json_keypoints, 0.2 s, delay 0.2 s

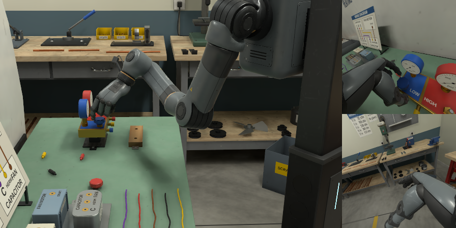R 336 -378 288, 62 45 -64, 49 -86 -12, 96, tips 17 -13 122, 29 106 123, 6 107 125, -18 107 121. L 541 348 129, 35 4 -93, 26 -96 6, 35, tips 17 -12 123, 27 -84 125, 6 -44 75, -13 -41 66. Base. Camera -708 1114 671, 71 -61 -35, -65 -76 0
{"right": {"points": [261.3, -431.2, 364.9, 307.4, -327.7, 294.7, 364.6, -427.6, 280.8], "thumb": [16.8, -12.7, 121.9], "index": [29.1, 105.9, 123.5], "middle": [5.6, 107.0, 124.6], "ring": [-18.0, 106.8, 121.1]}, "left": {"points": [498.5, 343.3, 241.2, 548.2, 321.4, 130.7, 533.8, 374.5, 127.5], "thumb": [17.1, -12.1, 123.4], "index": [26.9, -83.7, 124.9], "middle": [5.6, -43.9, 74.9], "ring": [-13.1, -40.5, 66.5]}, "base": [0.0, 0.0, 0.000]}

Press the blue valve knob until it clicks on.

{"right": {"points": [261.7, -430.8, 364.5, 307.7, -327.3, 294.3, 365.0, -427.3, 280.4]}, "left": {"points": [497.5, 357.1, 225.4, 546.5, 337.9, 114.9, 533.8, 384.9, 111.8], "thumb": [17.1, -14.5, 123.4], "index": [26.6, -75.3, 124.8], "middle": [5.6, -44.0, 74.5], "ring": [-13.3, -40.4, 66.1]}}
